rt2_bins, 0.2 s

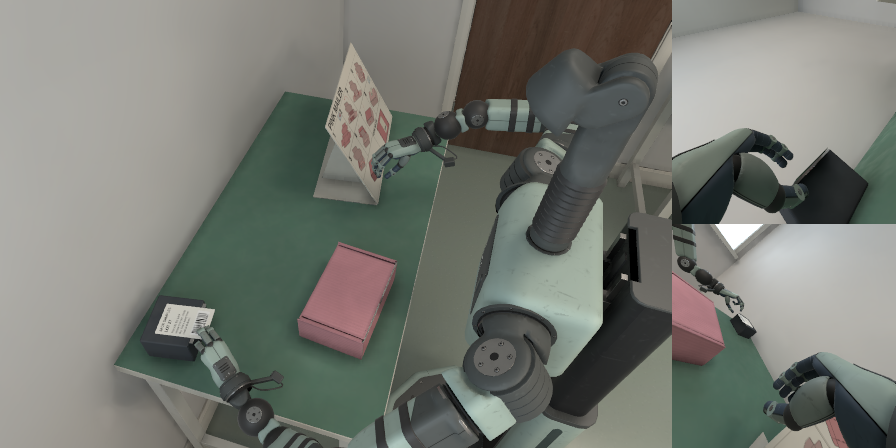R 401 -342 951, 39 30 -87, 69 53 49, 16, tips 13 25 104, 18 54 105, 3 54 106, -11 55 102. L 632 192 864, 77 -45 -46, -39 23 -89, 32, tips 12 -17 104, 19 -61 106, 5 -61 106, -8 -34 56. Base. Camera 205 569 1830, 22 -61 -76, -94 -34 0

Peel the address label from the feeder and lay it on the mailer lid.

0 128 128 128 128 128 128 205 128 128 128 128 128 128 128 128 128 128 128 128 135 123 126 127 126 128 153 128 128 128 128 128 128 128 128 128 128 128 128 128 128 128
